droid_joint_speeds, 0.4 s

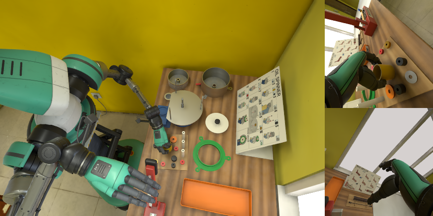R joints 133 63 -80 124 -113 92 -116, 452 -219 571, 49 -9 -87, 85 -15 50, 96, tips 15 -12 123, 21 106 124, 4 106 125, -13 107 122, -28 104 102. L joints 20 39 -40 117 45 -56 -46, 432 67 55, 42 5 -90, -11 99 0, 46, tips 15 -16 124, 24 -77 125, 6 -77 125, -9 -41 63, -21 -39 57. Torso joints 290. Base. Camera 576 -291 1129, -17 47 -86, 97 21 -8

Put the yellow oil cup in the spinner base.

[0.00, 0.00, 0.00, 0.00, 0.00, 0.00, 0.00, 0.00, 0.000, 0.000, 0.000, 0.000, 0.000, 0.000, 0.000, 0.000, 0.000, 0.000, 0.000, 0.000, 0.000, 0.000, 0.000, 0.05, 0.02, 0.03, 0.08, 0.04, -0.10, 0.06, 0.67, 0.000, 0.000, 0.000, -0.001, 0.003, -0.001, 0.000, 0.003, 0.001, 0.000, 0.000, -0.007, 0.000, -0.002, -0.008, 0.000, 0.000, 0.000, 0.000]
